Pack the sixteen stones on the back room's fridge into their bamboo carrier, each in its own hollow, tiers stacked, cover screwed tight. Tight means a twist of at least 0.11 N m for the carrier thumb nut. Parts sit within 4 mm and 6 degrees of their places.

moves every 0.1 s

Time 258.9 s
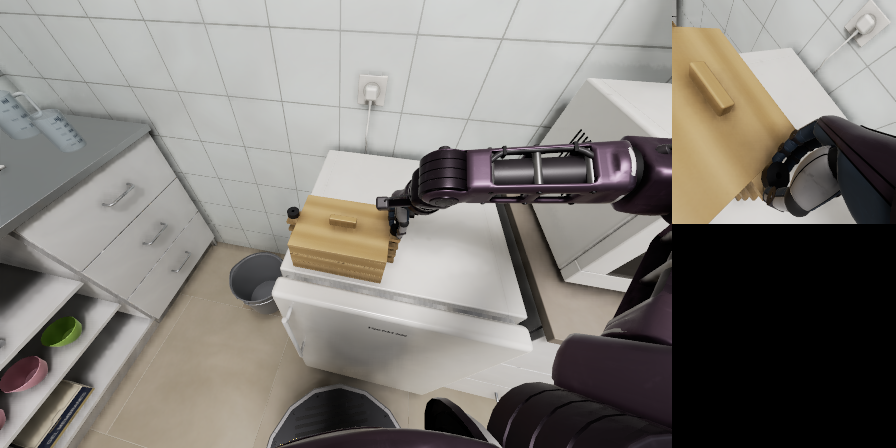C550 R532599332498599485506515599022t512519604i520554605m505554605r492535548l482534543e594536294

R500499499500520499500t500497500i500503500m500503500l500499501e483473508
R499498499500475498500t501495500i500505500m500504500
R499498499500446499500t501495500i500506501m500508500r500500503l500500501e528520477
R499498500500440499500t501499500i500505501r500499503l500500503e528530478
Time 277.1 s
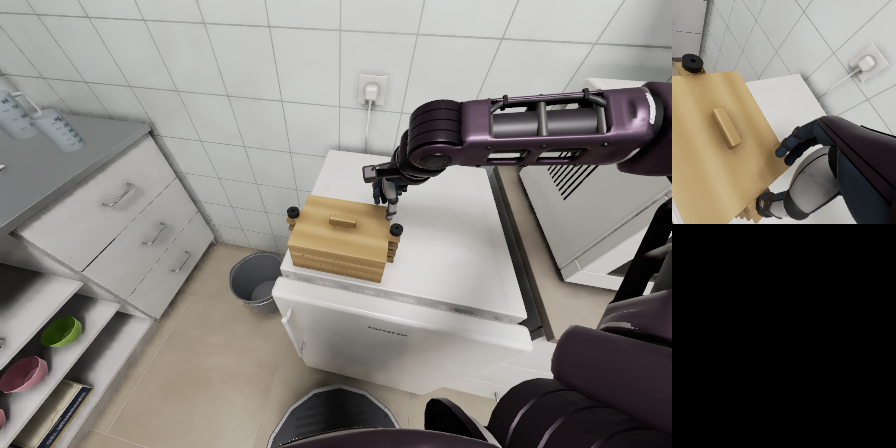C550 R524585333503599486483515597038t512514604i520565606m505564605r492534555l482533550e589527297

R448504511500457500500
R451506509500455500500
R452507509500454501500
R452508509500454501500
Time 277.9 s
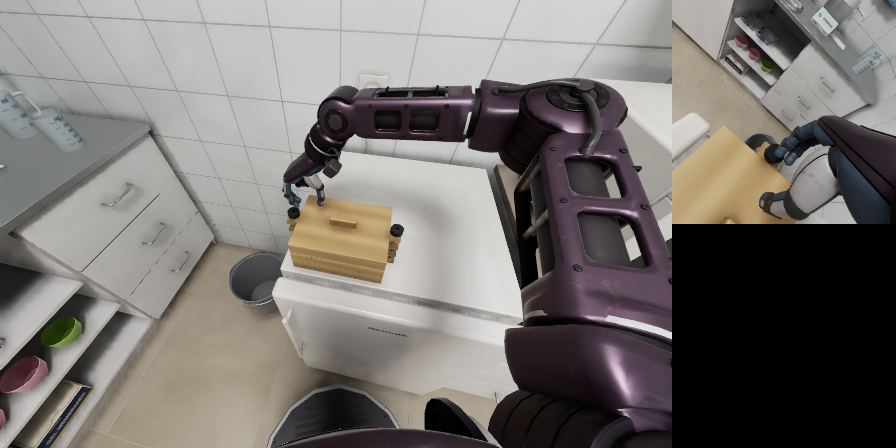C550 R485590342515599497403515519038t512514604i520565606m505564605r492534555l482533550e559536316

R473507504501484500500
R486504501501492501500
hold
hold
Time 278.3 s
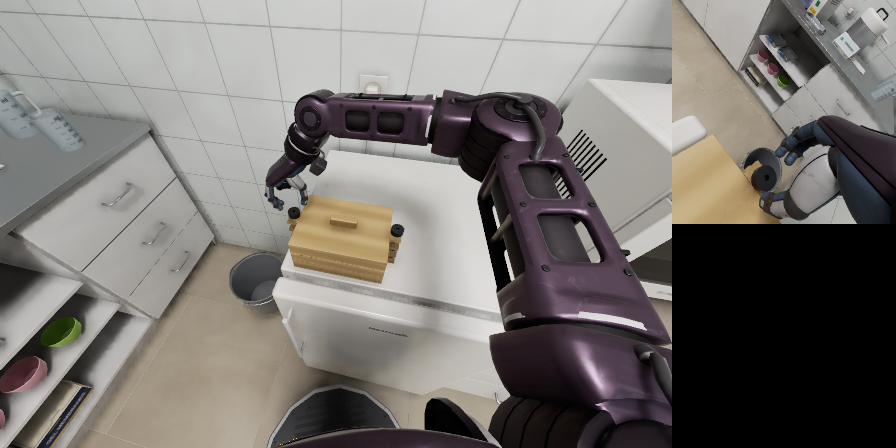C550 R475593344515599500401515499038t512514604i520565606m505564605r492534555l482533550e551540318

hold
hold
R499504499
R499509498
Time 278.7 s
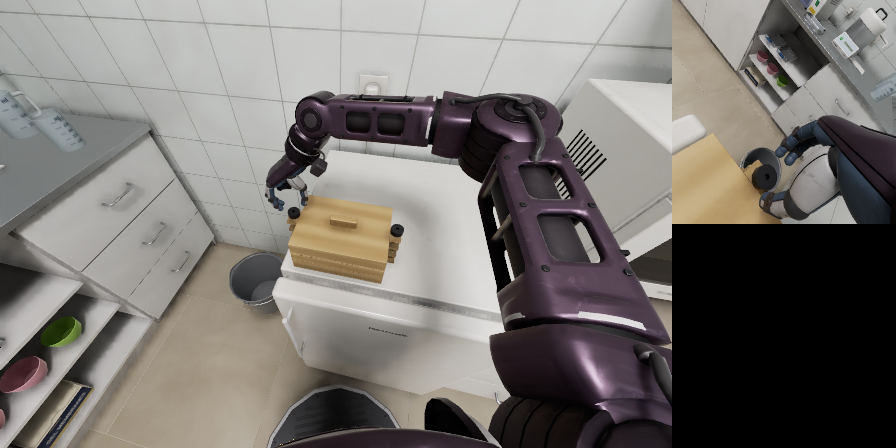C550 R475594344515599500401515499038t512514604i520565606m505564605r492534555l482533550e551540318

R499512498
R499512499t500505500i500494500m500495500
R499511499
R499509499t500505500i500494500m500495500
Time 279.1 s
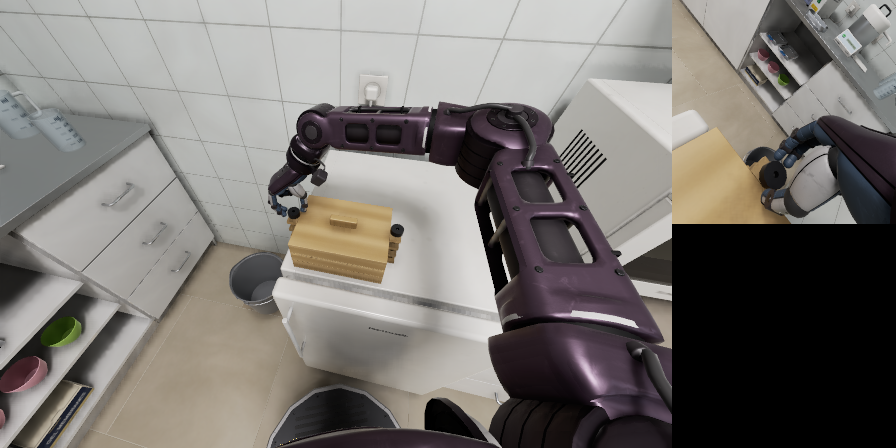C550 R475599344515599500401515499030t512517604i520560606m505560605r492534555l482533550e551543318

R499506498t500504500i500494500m500495500
Rt500504500i500494500m500495500
Rt500504500i500496500m500495500
R500499499t500499500i500499499m500495500
Rt501505499i499495499m500498499
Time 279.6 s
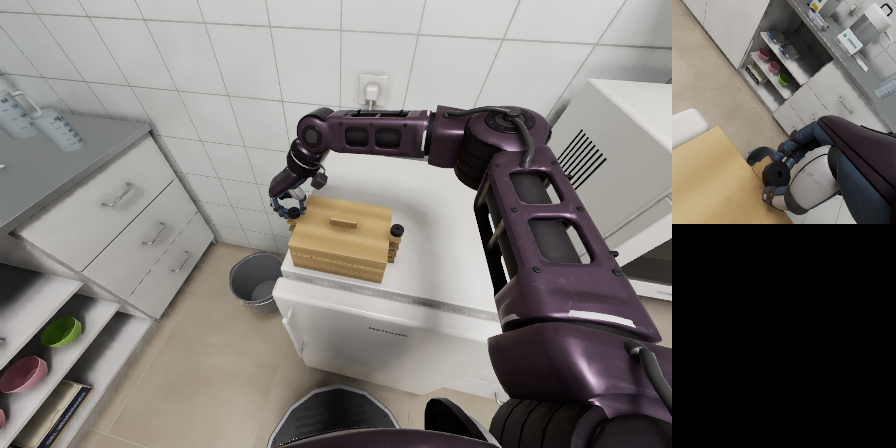C550 R475600344515599500401515499024t512519605i520556606m505555606r492534555l482533550e551544318

Rt502516496i498489497m500494497r500500498l500500499
Rt503526491i498484495m500489494l501500498
Rt502521494i498487496m500491496r500500497
Rt502519494l501501498
R499499499500509499500r500500498l501500498
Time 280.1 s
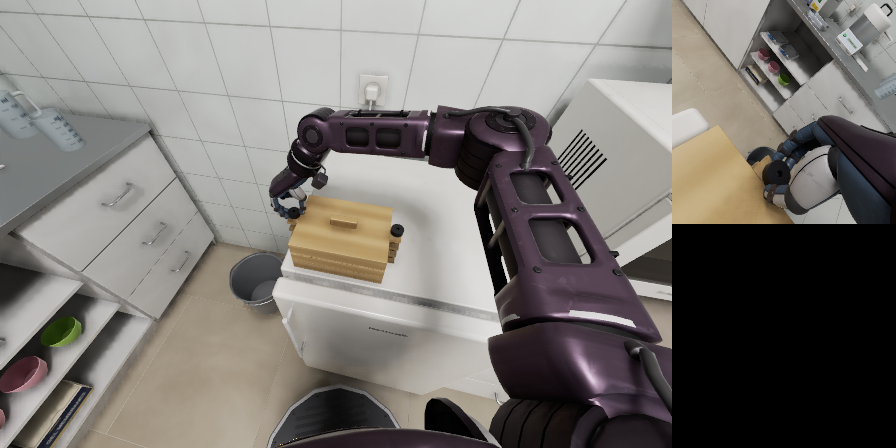C550 R476600344514599500401514499021t512522604i520555606m505554605r492534552l482533548e552544318

R499499500500525499500r500500498l500500498e503483497
R499499500500537500500
R500499500501541500500r500500498l500500498
R500499501500540500500t503522493i498487496m499491497r500500498
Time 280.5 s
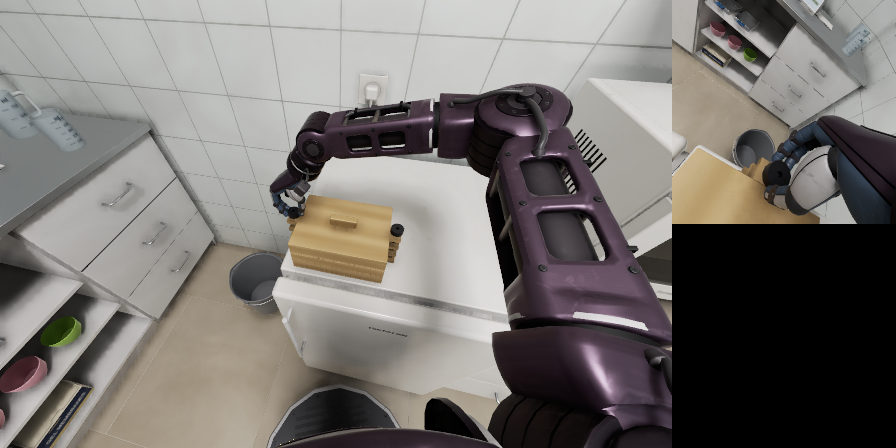C550 R475600344514599494410515540021t511521604i520555606m505554605r492534550l482533545e552536317

R500499501500540500500t504519494i498488496m499492497l500501498e489479497
R500499501500540500500r500501498
R500499500500538500500t505519494m500492497
R500499500500537500500
